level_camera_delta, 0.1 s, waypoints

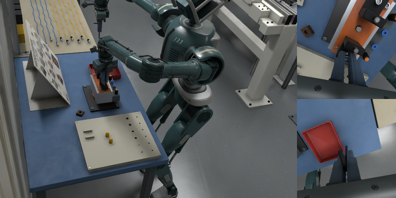R -143 941 1643, 0 100 0, -22 0 98, 5. L -78 1016 1292, 0 100 0, 82 0 58, 9. Base. Camera 1155, 9 65 76, 99 -13 0

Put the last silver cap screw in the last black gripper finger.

R500500499500500500495 L500506500500499500492 B500500500
